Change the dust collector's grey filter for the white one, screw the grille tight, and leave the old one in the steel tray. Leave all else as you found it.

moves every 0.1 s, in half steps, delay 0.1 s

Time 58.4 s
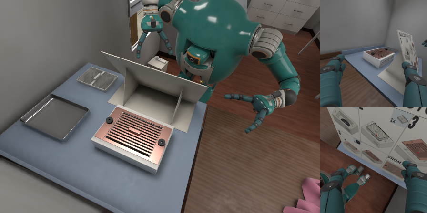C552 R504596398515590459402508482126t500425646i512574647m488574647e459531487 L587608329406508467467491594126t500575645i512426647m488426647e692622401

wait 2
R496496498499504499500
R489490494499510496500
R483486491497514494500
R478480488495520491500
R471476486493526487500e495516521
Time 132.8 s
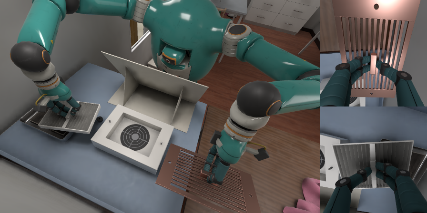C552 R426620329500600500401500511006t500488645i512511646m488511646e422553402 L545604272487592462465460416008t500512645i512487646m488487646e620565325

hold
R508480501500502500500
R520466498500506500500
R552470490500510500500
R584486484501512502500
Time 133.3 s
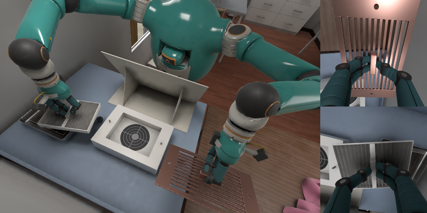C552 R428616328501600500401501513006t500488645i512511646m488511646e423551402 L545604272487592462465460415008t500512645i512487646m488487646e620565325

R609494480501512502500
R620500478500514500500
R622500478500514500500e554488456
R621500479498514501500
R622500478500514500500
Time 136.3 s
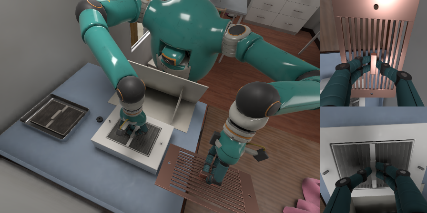C552 R487630316500600500408500539006t500488645i512511646m488511646e452555379 L545604272487591462465460416008t500512645i512487645m488487645e620565325

R498512501
R500508500
R500510500
R500510500
R498510501
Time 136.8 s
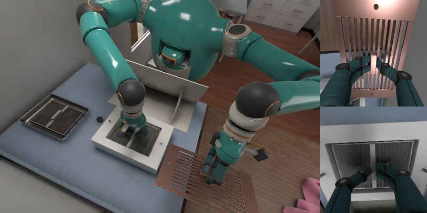C552 R487633316500600500408500539006t500488645i512511646m488511646e452557379 L545604272487592462465460415008t500512645i512487645m488487645e620565325

R500508500
R500500500m500484492
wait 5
R501500502t500518492m500485493
R501498502t500509496i500493497m500492497
Rt500499500i500501500m500501500
Rt500498500i500502500m500502500
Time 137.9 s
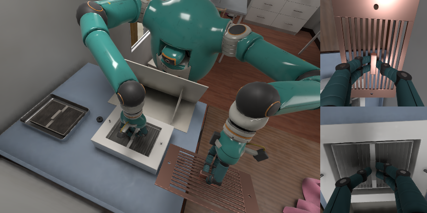C552 R487634316500600500408500539008t500487645i512512646m488512646e452557379 L545604272487592462465460415008t500512645i512487645m488487645e620565325

Rt500497500i500503500m500503500
Rt500497500i500503500m500503500
R500496500t500492500i500508500m500509500 L497498502
R500480500t500484500i500516500m500516500 L488504511504500499500
R498460501498498501500m500515500 L474510522510500497500
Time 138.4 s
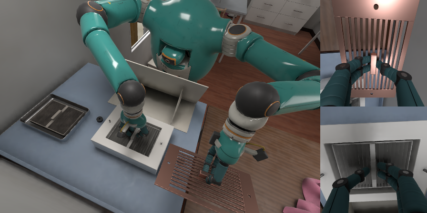C552 R487633316500600500408500539020t500481645i512518646m488518646e452557379 L544605272487592462465460415008t500512645i512487645m488487645e619565325

R492442506497480502500 L451518538518500494500
R481436511497460502500t500496500i500505500 L433526551526502491500
R452452525495444504500 L417530560529502489500
R423476541495432504500 L412532566531500488500
R401494554494426505500 L408528571530500491500
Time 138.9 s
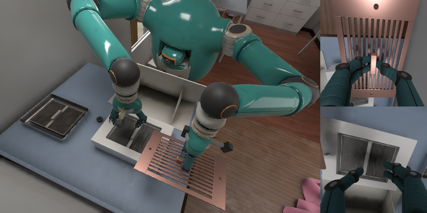C552 R477619322497600495400497499045t500468645i512531646m488531647e441549387 L526613288496599486462485409008t500512645i512487645m488487645e598569319

R394502559495426506500e405492581 L407524572524502492500
R394504559496426508500e418494581 L407516572514502495500
R398506556496430508500e425502584 L408510574504500499500t500478489m500520490
R413506548496442508500e441508572 L411504572
R436500534497456507500e461504555 L416502568
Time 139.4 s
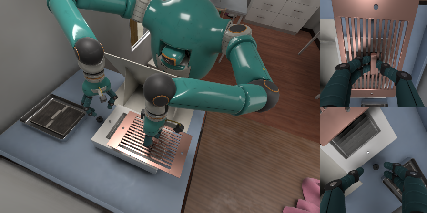C552 R450620337495599487421488439046t500468645i512531646m488531647e419549409 L500617308499600497461497408008t500512645i512487645m488488645e574572319

R462504522501472504500e479502532 L435512554
R483502510500486503500 L457520536
R494498502 L476526518
R498500501 L490530507
L497518502
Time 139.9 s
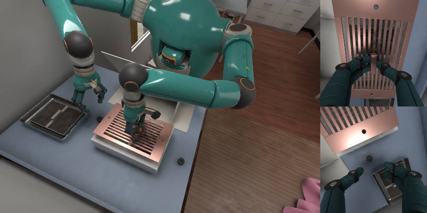C552 R444620340494599485431486429046t500468645i512531646m488531647e416549414 L489623317499600497461497408008t500512645i512487645m488488645e564575322

hold
hold
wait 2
L501500502
L501504502
L502506499
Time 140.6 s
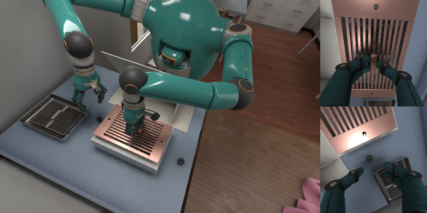C552 R444620340494599486431486429046t500468645i512531646m488531647e416549414 L489624317499600497461497408008t500512645i512487645m488488645e564576322

L500508500
L500508500
L500508500
L500508500
L500508500
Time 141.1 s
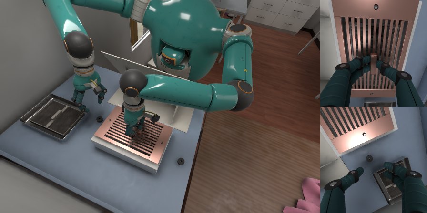C552 R444620340494599486431486429046t500468645i512531646m488531647e416549414 L489627317499600497461497408008t500512645i512487645m488488645e565577322

L500508500
L500508500
hold
L500500500
hold
